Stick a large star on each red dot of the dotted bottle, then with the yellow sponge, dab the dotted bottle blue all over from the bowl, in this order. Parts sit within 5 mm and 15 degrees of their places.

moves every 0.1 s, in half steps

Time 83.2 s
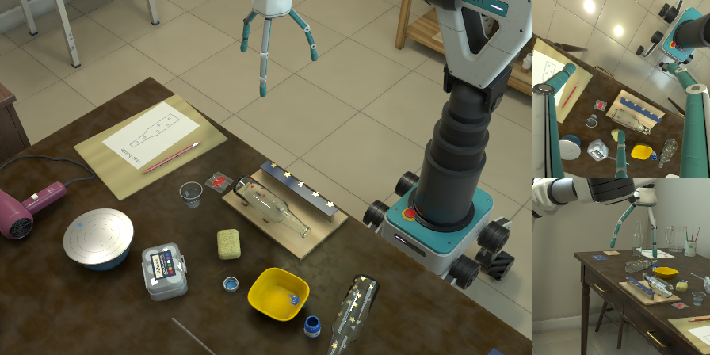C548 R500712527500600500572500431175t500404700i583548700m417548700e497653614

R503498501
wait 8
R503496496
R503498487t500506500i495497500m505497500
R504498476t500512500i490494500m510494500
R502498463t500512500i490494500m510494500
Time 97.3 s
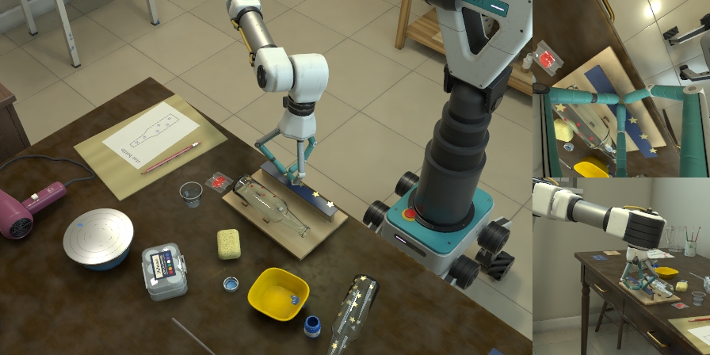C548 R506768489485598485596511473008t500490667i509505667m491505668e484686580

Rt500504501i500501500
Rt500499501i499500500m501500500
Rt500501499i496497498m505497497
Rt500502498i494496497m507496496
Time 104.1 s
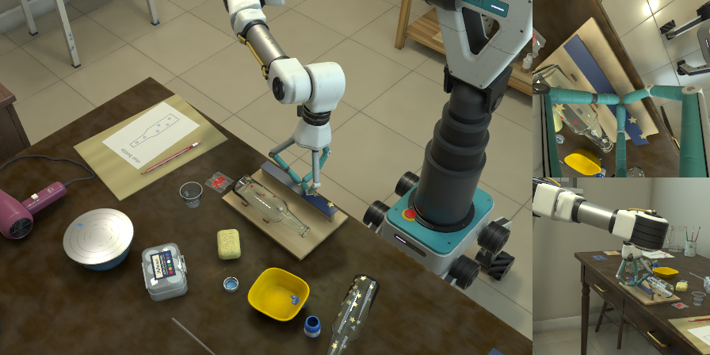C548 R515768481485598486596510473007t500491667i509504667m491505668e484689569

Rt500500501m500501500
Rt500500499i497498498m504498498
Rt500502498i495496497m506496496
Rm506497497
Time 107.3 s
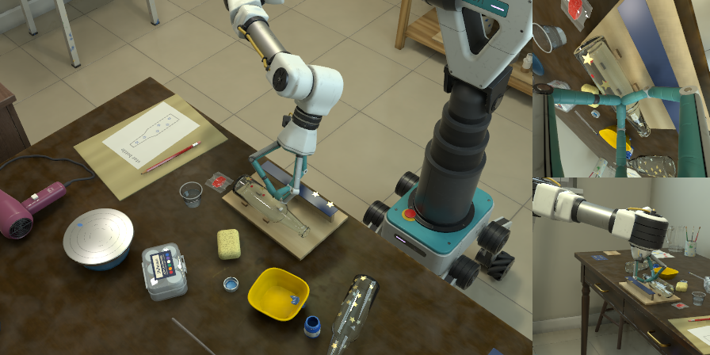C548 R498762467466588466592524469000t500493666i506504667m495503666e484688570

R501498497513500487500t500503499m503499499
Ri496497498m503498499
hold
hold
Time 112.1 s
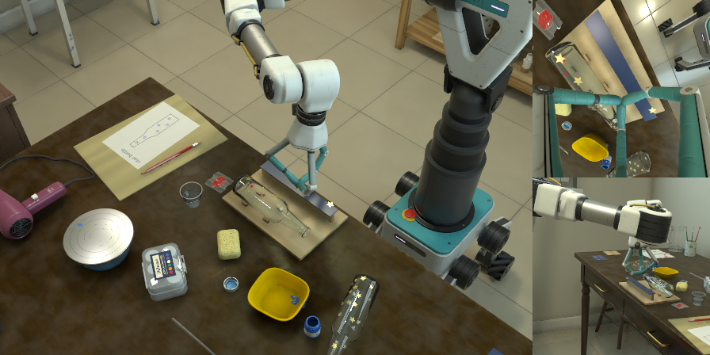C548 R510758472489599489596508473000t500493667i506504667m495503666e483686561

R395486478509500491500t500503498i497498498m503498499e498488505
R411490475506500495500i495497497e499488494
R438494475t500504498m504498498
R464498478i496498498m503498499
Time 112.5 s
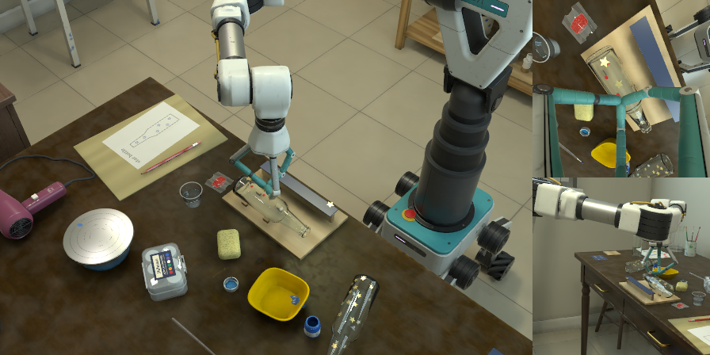C548 R494757468494600494596504474000t500493667i506504667m495502666e483684560

R485498487
hold
hold
R502498499500500500500
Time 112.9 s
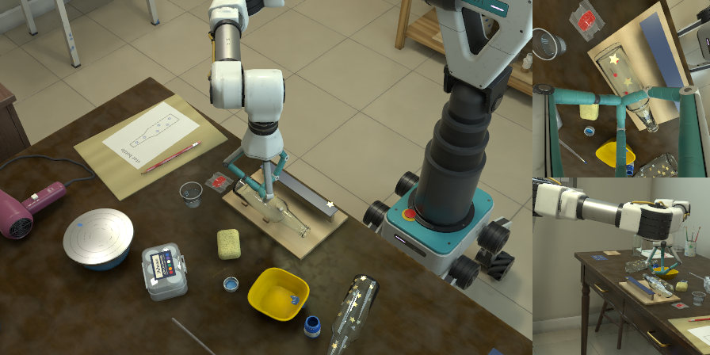C548 R491757466493600494596505474000t500494667i505504667m495502666e483683559

hold
hold
R502498499t500502499i497498498m502499499
R501500497
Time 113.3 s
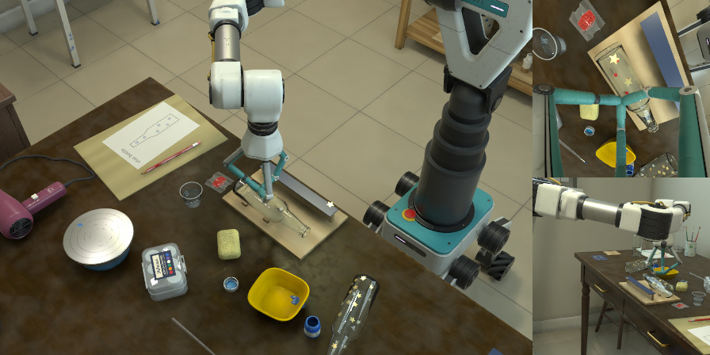C548 R491757466494600494596504474000t500494667i505504667m495502666e483684559

R507506505
R515514513
R517518516
R513518512
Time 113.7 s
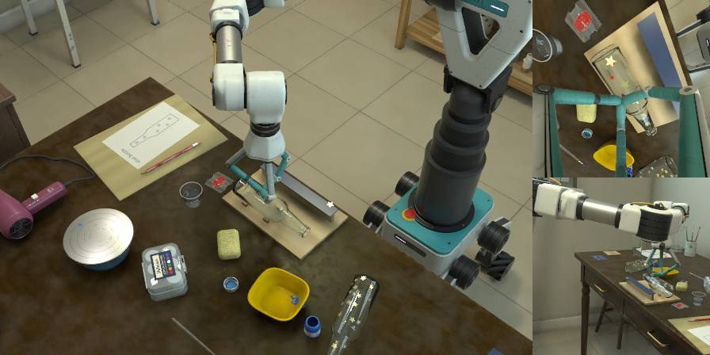C548 R493759468494600494596505474000t500494667i505504667m495502666e483685560

R507516505
R505514502502500499500
R503510501511500490500
R503506501521500479500
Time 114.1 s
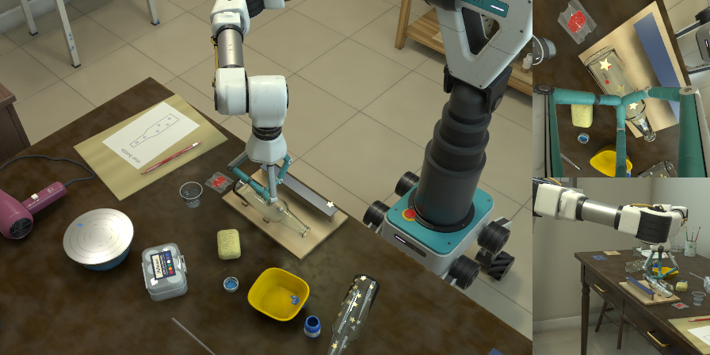C548 R494762469495600496596503474000t500494667i505504667m495503666e484686559

R502504499530500471500
R502502499531500469500t500502499m503498499
R502502499522500478500i497497498
Rt500503499i496497498m504498499
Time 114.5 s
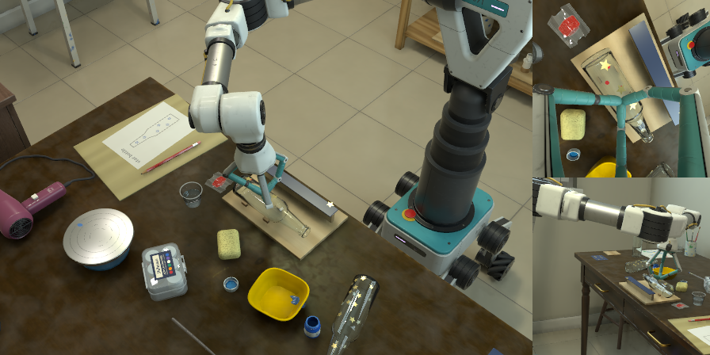C548 R494762469512599512596491473000t500494666i505504667m495503666e485687550

hold
hold
hold
R504500500
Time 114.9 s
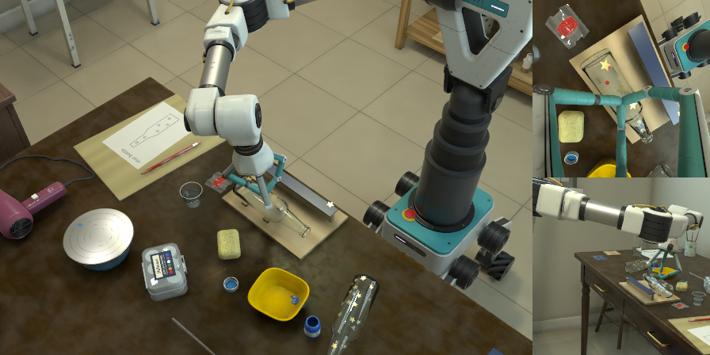C548 R495762470514598513596490473000t500494666i505504667m495503666e485687549

R502498499t500499500i500499498m500500499
R502496499t500492501i506503500m493504501
R502494499t500487501i510505500m489506501
R502486499t500488502i511505501m489506502
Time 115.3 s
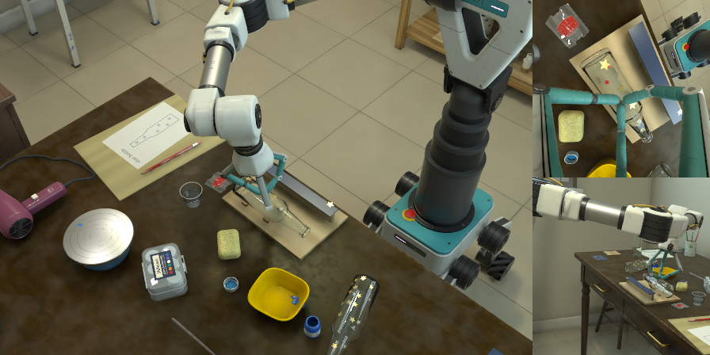C548 R495762469514598514596490473011t500487666i510506667m490506667e485687549

R504480498t500492502i507503501m493504501
R514480497496500504500t500498500
R530486498491500509500
R558490500482498518500t500501500
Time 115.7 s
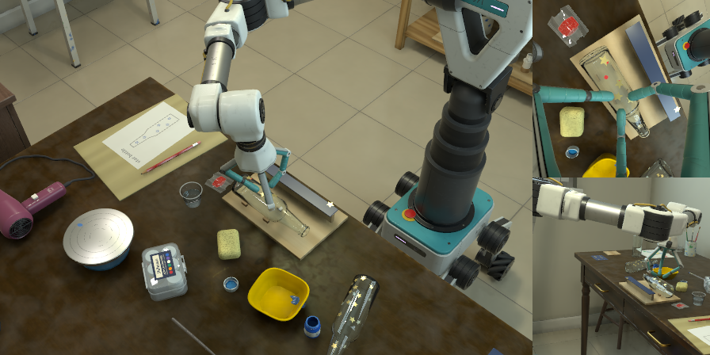C548 R496759469511599511596492473026t500480667i517509668m483510668e485686550

R582492499476500523500m501500500
R603496500471500528500
R611500498471500528500
R608508497474500524500
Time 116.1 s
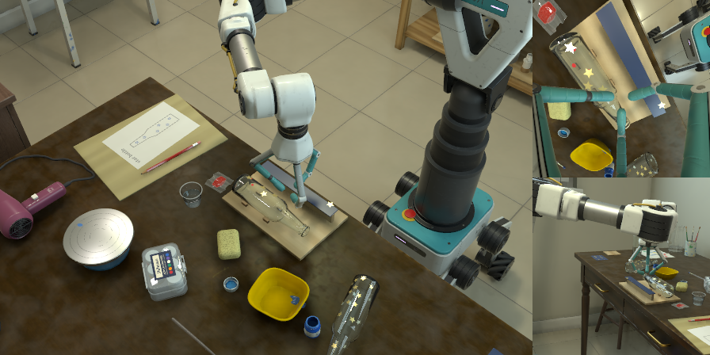C548 R511759467495600496597503474025t500481668i517509668m484510668e484686554

R601516497477500521500
R589528496485500514500e507514470
R576536496
R554538496
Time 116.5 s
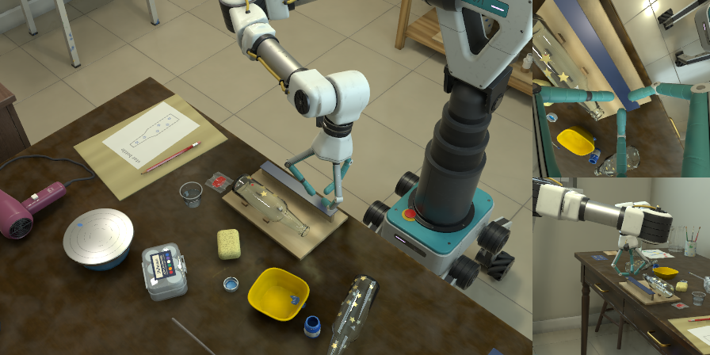C548 R526763466485598485596511473025t500481668i517509668m484510668e485688549

R537532497
R521522501
R510514502
hold
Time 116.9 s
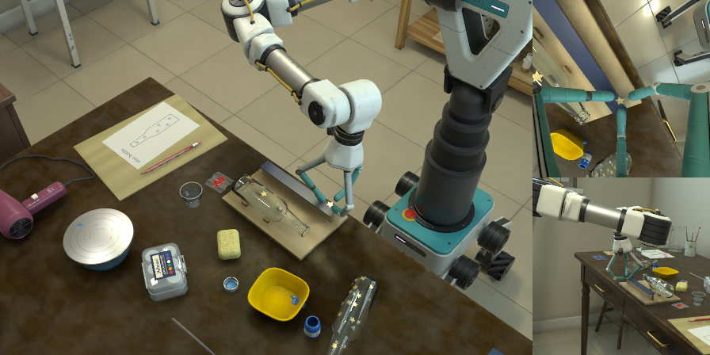C548 R530768466485598485596511473025t500481668i517509668m484510668e487691546

hold
Rt500503500i497499500m502498500
Rt500505500i495498500m504497500
Rm504497500
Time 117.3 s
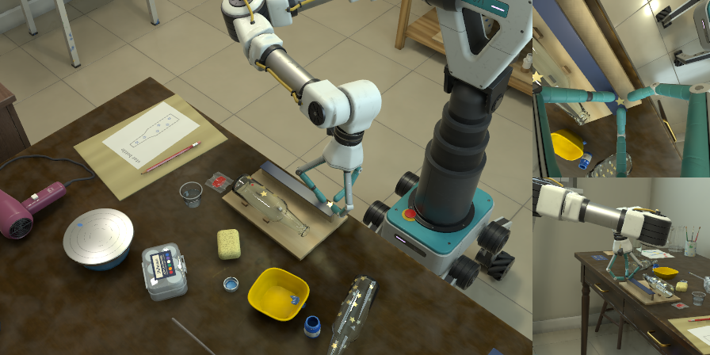C548 R530768466485598485596511473020t500483667i514508668m486508668e487691546

Rt500504501i496497500m504498500
Rt500504501i496497500m504498500
Rt500504501i496497500m504498500
Rt500504500i495498500m504498500
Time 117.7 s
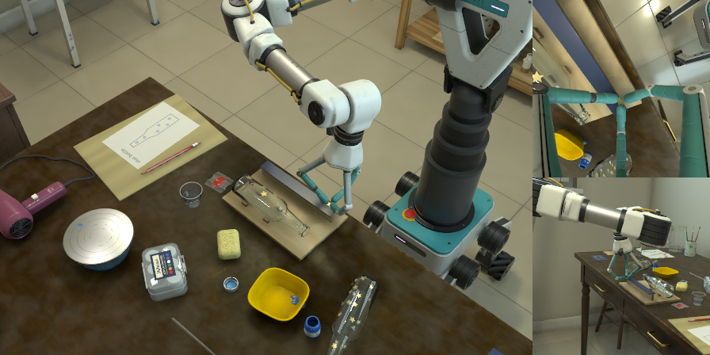C548 R530768466485598485596511473009t500489667i509505668m490506668e487691546

Rt500504501i499500500m501500500
Rt500504501i500501500
Rt500499500i499500499m501500499
Rt500501499i496497498m505497498
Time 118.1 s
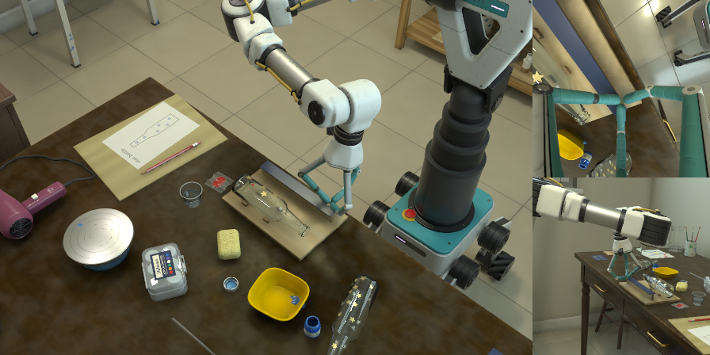C548 R530768466485598485596510473007t500492667i509505668m490506668e487691546

Rt500502498i494496497m507496496
Rm506497497
R502500499
R502494499
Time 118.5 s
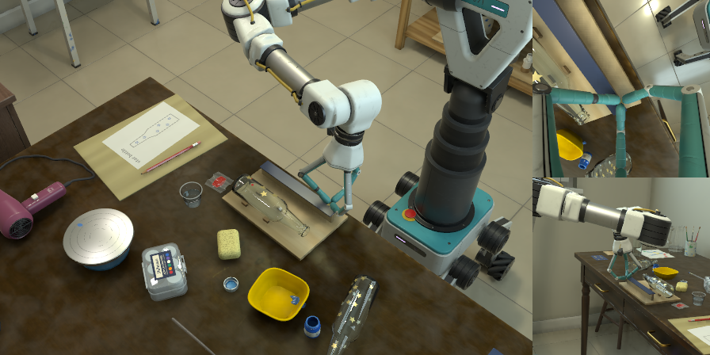C548 R530768466485598485596510473006t500491666i508504667m490504667e487691546

R503484501
R498468501
R488454504t500503498m502499499
R470450508502500499500t500502500i498499500m501500501
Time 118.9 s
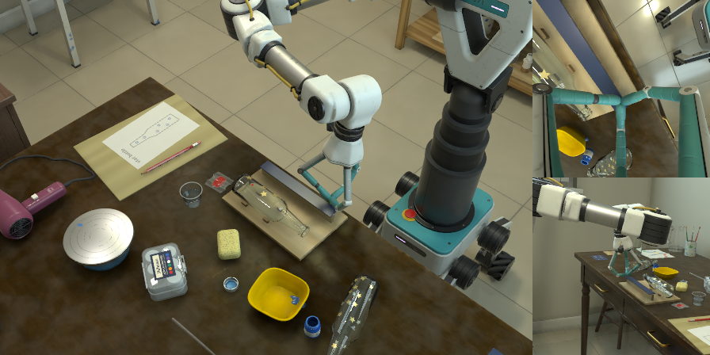C548 R529764466485598485596510473000t500492666i505503666m495502665e486689546

R440460514504500496500
R410470520506500495500t500501500
R387480525508500494500t500502500i498498499
R377484528508500494500t500499501i499498500m501500501e488480580
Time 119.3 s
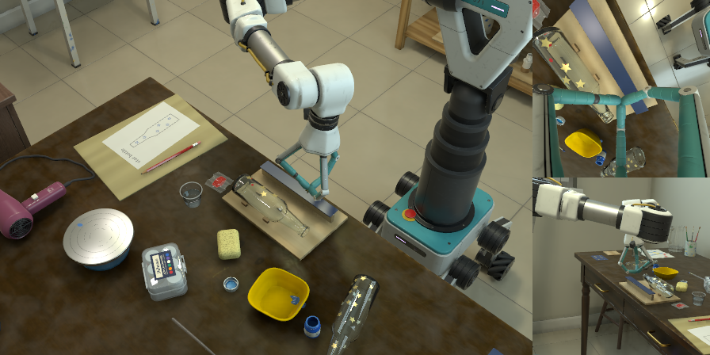C548 R516758469488599489596508474000t500493667i505504667m494503666e484686556

R374488529507500492500i499499500m500500501e492482573
R375488527506500495500t500502498i496497498m503499499
R385492517504500496500t500503498i497498498m502499499
R403492503504500496500m503499499
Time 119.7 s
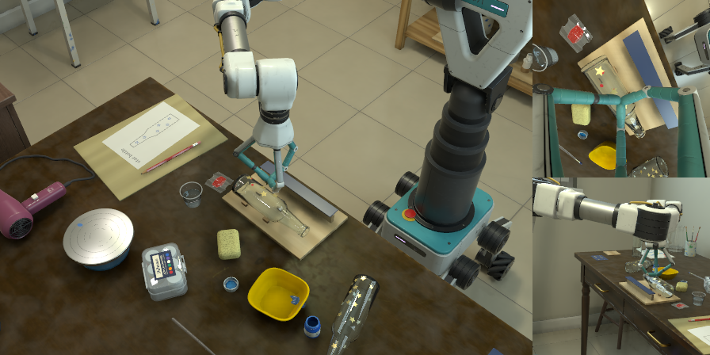C548 R494757474493599493596505474000t500493667i505503668m495502667e483683567

R432496494
R460498487
R483500488i497498498m503499499
Rt500503499
